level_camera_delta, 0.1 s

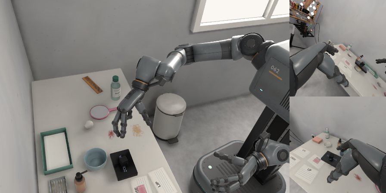R 20 668 557, 25 87 -43, -87 0 -50, 96, tips 17 -11 122, 29 101 125, 6 107 125, -13 40 67. L 309 729 447, -91 32 27, 28 0 96, 96, tips 17 13 122, 29 -106 124, 6 -107 125, -18 -107 121. Camera 838, 6 68 73, 100 -8 0

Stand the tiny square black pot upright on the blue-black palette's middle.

R512490518500499499500t500499500i501505498m500501500r500500500 L500500500500500500500
